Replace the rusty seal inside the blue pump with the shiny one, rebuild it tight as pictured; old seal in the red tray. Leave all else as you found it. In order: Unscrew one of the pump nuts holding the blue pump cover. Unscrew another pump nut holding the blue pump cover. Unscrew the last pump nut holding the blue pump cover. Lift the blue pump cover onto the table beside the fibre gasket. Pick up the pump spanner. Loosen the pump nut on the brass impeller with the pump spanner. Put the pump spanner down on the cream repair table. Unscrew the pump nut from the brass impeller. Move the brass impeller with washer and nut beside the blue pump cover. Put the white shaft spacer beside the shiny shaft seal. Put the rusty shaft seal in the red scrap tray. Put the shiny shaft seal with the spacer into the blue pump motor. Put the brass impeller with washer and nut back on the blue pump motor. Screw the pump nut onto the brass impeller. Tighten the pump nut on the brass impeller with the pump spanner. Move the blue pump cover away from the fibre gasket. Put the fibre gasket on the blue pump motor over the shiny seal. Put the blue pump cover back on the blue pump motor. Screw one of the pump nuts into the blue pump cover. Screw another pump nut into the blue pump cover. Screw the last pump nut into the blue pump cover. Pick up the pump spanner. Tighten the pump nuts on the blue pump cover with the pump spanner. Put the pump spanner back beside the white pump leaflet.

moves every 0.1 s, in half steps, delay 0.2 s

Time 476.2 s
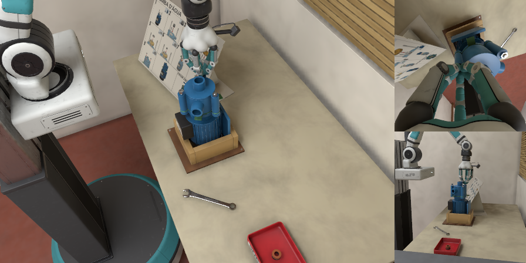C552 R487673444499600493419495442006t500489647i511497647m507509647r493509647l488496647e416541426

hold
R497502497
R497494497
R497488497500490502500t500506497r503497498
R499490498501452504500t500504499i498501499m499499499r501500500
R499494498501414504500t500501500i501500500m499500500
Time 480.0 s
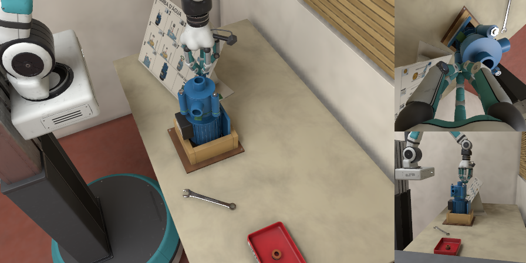C552 R487671444499600493401498486008t500488647i512496647m507510647r493510647l488496647e415541426

R499504498
R499514498
R499514498500530498500
R499506498499572494500
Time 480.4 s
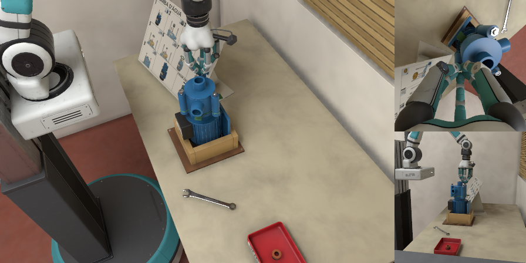C552 R487671444499600493401498486008t500488647i512496647m507510647r493510647l488496647e415541426

R497504497498598493500
R497504497499606494500
R499504498499606494500r501498499l502500499
R497504497499606494500l503500499
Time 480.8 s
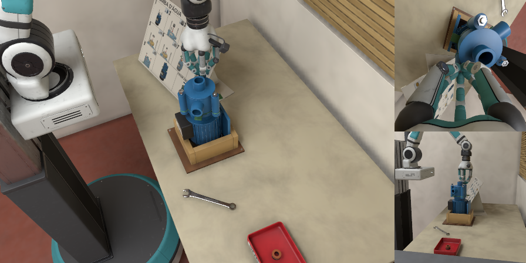C552 R487672444499600493404501529008t500488647i512496647m507510647r493510647l488497647e416541426

R497504497498606493500t500502499
R497504495498606493500r501497499
R497504497499606494500
R497504497499606494500t500502499l504500499
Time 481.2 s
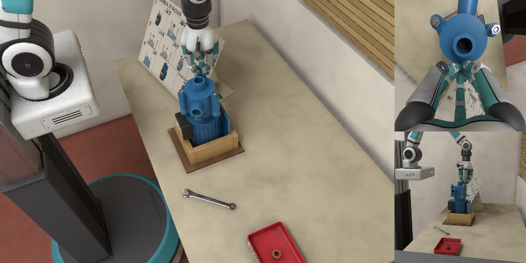C552 R487673444499600493453506588008t500488647i512496647m507510647r493510647l488497647e416541426

R497504495499606494500
R497504497499606494500t500503499r502496498
R497504497499606494500m498498499
R497504497499606494500l504500498
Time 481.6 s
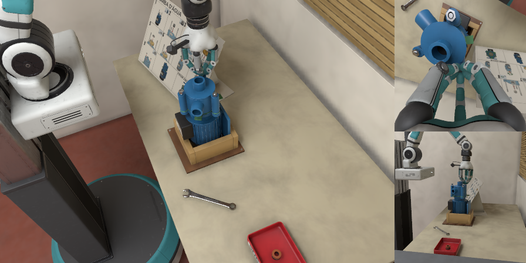C552 R487673444499600493528507596008t500488647i512496647m507510647r493510647l489497647e416541426

R497504497499606494500
R497504497498606493500r502496497l505500498
R497504497498606493500m498497498r502495497
R497504497499606494500l504500499
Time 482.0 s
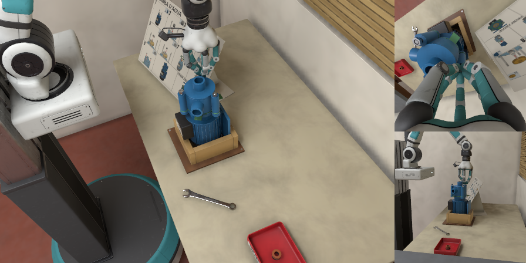C552 R487673444499600493588504548007t500489647i512496647m507510647r493510647l489497647e416541426

R497504497499606494500
R497504497499606494500m498497498l503500498
R497506497500606492500r502497498
R497506497500608492500i497501499r501499500
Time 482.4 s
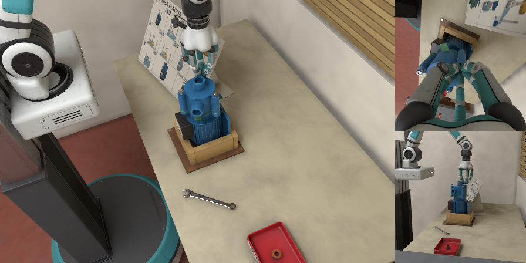C552 R487673444499600493596499473007t500489647i512496647m507510647r493509646l489497648e416541426

R497504497499606494500t500503498m497496497l504500498
R499504498499606494500r500499500l504500498
R499504498498606493500i496501498m496496497l503500498
R497504497498606493500l502500499
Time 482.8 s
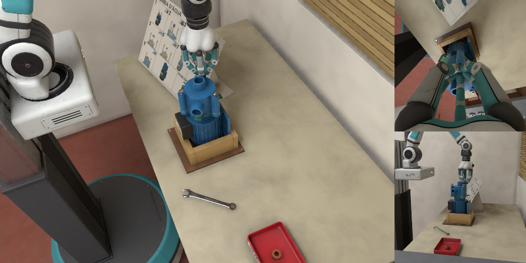C552 R487673444499600493549495413007t500489647i512496647m508510647r494510647l489497647e416541426

R497504497500606492500
R497504497500606492500i496501498l503500499
R497504497499606494500m496496498
R497504497499604494500
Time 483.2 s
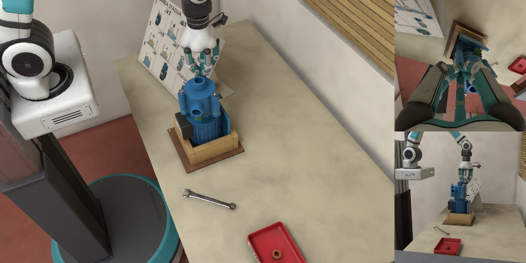C552 R487673444499600493473493404007t500489646i511496647m507509647r493510647l489497647e416541426

R497504497499572496500r500498499
R497504497499530498500i495502498
Ri498501499r501498499l504500499
Ri499501499l504500498
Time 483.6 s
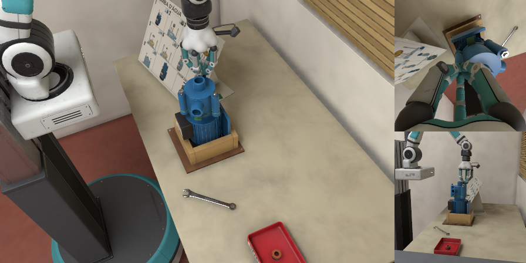C552 R487673444499600493418496442006t500489647i511496647m506509647r493510647l489497647e416541426

hold
R497498497m497496498l504500498
R497490497500498502500t500502499i500500499m498498498r500500499l503500498
R499490498501464504500m499499499l501500499
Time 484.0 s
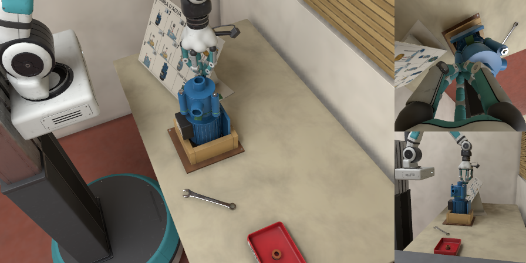C552 R487673444499600493417496445006t500489647i512496647m506509647r493510647l489496647e416541426

R500494498503422505500t500499500m501501500r500501500l500500499
R499498498502400507500m501502500l499500500
R499498498501396506500
R499498498501394506500
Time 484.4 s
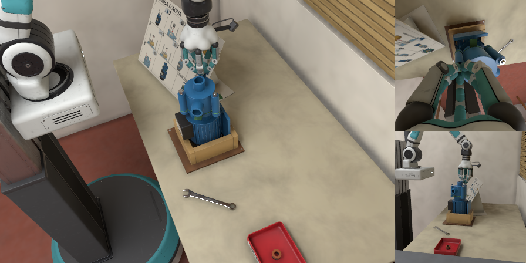C552 R487671444499600493443494418008t500488647i513496647m506509647r492510647l488496647e415541426

R499498498502392507500
R499500498502394507500
R499500498501394506500
R499498498500394508500
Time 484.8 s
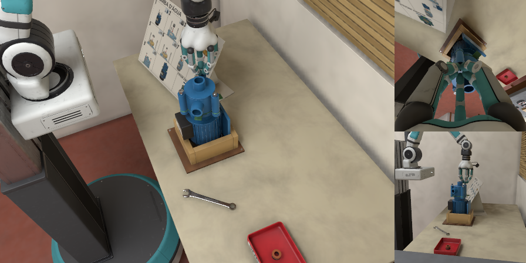C552 R487671444499600493519494402009t500488647i512496647m507510646r492511647l488496647e415541426

R499498498502394509500
R499500498502394507500
R499500498502394507500
R499498498501392506500
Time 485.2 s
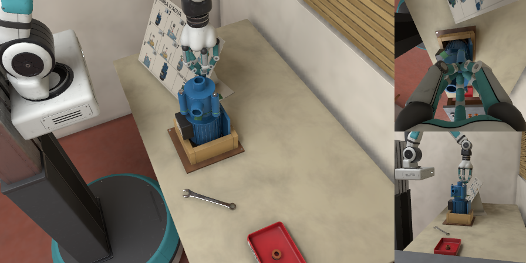C552 R487672444499600493583497445009t500488647i512496647m507510646r492511647l488496647e415541426

R499498498501392506500
R499498498500394508500
R499500498500394508500
R499500498502394507500
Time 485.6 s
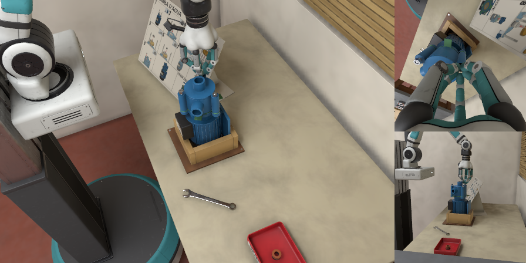C552 R487672444499600493598502521009t500488647i512496647m507510646r492511647l488496647e415541426

R499500498502394507500
R499498498501394506500
R499498498500394508500
R499498498500394508500
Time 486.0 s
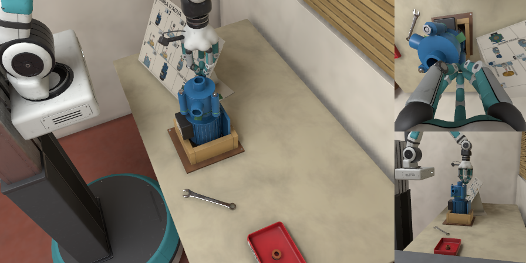C552 R487672444499600493554506584009t500488647i512496647m507510646r492511647l488496647e415541426

R499500498502394507500
R499500498502394507500
R499498498501394506500
R499498498501392506500
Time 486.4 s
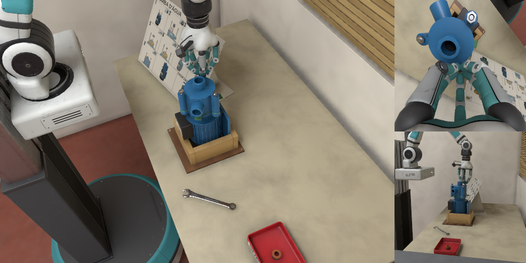C552 R487672444499600493477506597009t500488647i512496647m507510646r492511647l488496647e415541426

R498498500502392509500
R499498498502394509500
R499500498502394507500
R497500497501394506500
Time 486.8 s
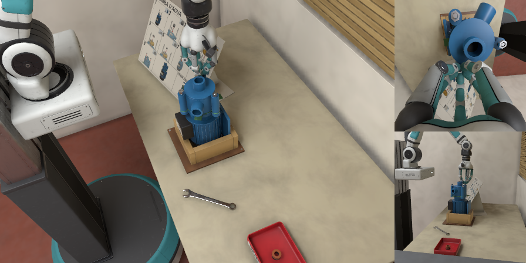C552 R487672444498600493414502551009t500488647i512496647m507510646r492511647l488496647e416541426

R499498498501414504500
R499498498501456502500
hold
R499498498500498500500
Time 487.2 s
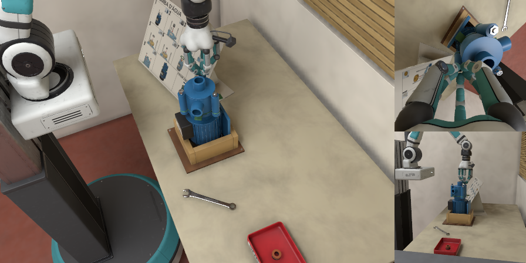C552 R487672444499600493401498487009t500488647i512496647m507510646r492511647l488496647e415541426

hold
hold
R499508498
R499516498500508500500
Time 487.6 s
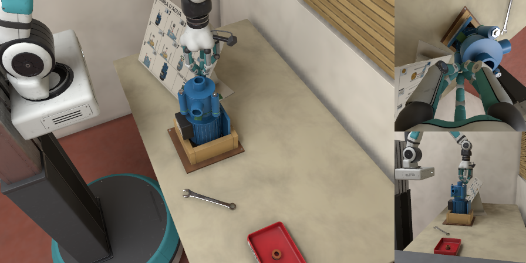C552 R487672444499600493401498484009t500488647i512496647m507510646r492511647l488496647e415541426

R499512498500544498500
R497506497499582494500
R497504497499602494500r501498499
R497504497499606494500l502499500
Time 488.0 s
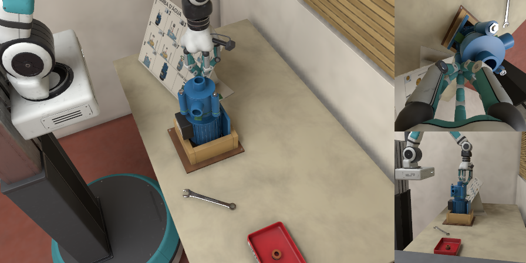C552 R487674444499600493400499506011t500487647i513496647m508511647r492511647l487497647e417541426

R497504497498606493500i499501500m499499500
R495504497498606493500i500503500
R497502497499606494500m498498499r501497498
R497502497499606494500t500502499l503500498
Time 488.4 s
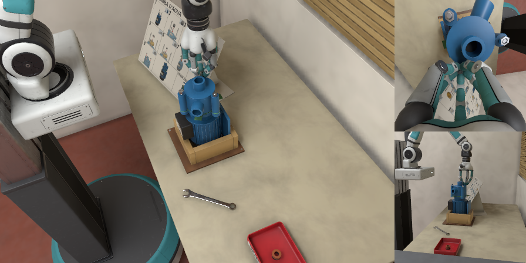C552 R487674444499600493433505574011t500486647i513495647m508511647r493512647l486496648e417541426

R497502497499606494500i498502499r500496498l504500498
R497502497500606492500
R497500495498606491500t500503499l504500498
R497500495498606493500r500496499l505501498
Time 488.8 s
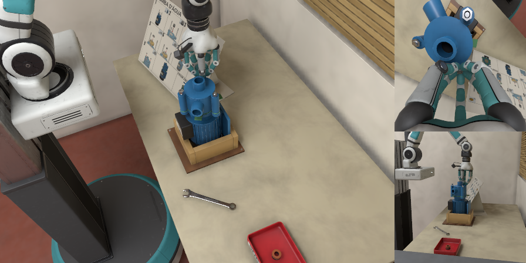C552 R487674444499600493504507600011t500486647i512496647m508510647r493511647l486495647e417542426

R499502498499606494500m496499498r501495498l505500497
R499502498499606494500i499501499
R497502497499606494500t500502498m496498499r501494498l505501497
R497502497499606494500
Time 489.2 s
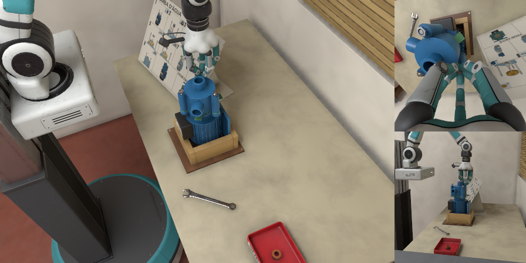C552 R487674444499600493574505568011t500487647i513496647m509510647r492512647l487495647e417541426

R497502495499606494500m495498499
R497502495498606493500i498501499r502494497
R497502497498606491500t500503499l505499498
R497502497500606492500m495498498r502494497
